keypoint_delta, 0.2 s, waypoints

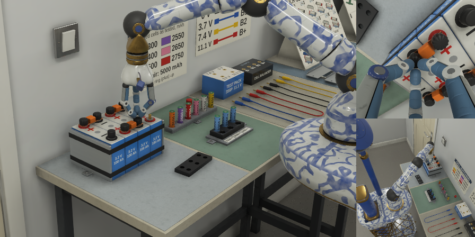R -100 694 1518, -1 100 0, -93 -1 36, 6, tips 0 -11 147, 10 6 147, -9 5 147. Base. Camera 853, 1 43 91, 100 -2 0

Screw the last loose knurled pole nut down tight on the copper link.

R501500500498501511503501487t500500500i500500500m500500500 B500500500
